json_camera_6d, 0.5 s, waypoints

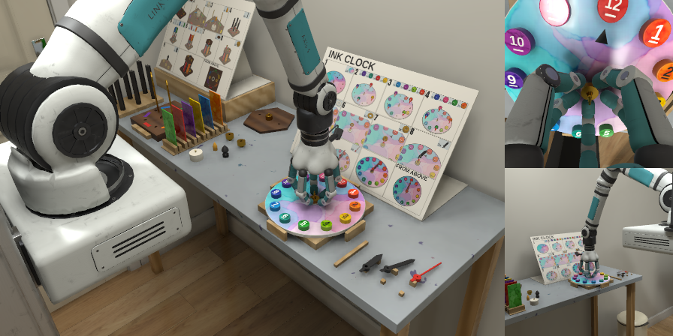R 143 64 1115, 7 83 55, -5 55 -83, 26, tips 0 -20 145, 19 -6 144, 14 19 145, -12 15 144, -20 -6 145. Base. Camera 721, -7 -83 -55
{"arm": {"position": [0.143, 0.064, 1.115], "rotation": [0.996, -0.030, -0.078, -0.049, 0.553, -0.832], "gripper": 0.026, "thumb": [0.000, -0.020, 0.145], "index": [0.019, -0.006, 0.144], "middle": [0.014, 0.019, 0.145], "ring": [-0.012, 0.015, 0.144], "little": [-0.020, -0.006, 0.145]}, "base": [0.000, 0.000, 0.000]}

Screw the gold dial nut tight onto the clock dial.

{"arm": {"position": [0.144, 0.066, 1.116], "rotation": [0.820, -0.361, 0.445, 0.568, 0.414, -0.711], "gripper": 0.003, "thumb": [0.000, -0.004, 0.137], "index": [-0.003, 0.001, 0.131], "middle": [0.000, -0.001, 0.131], "ring": [0.002, -0.002, 0.131], "little": [0.003, 0.001, 0.131]}, "base": [0.000, 0.000, 0.000]}
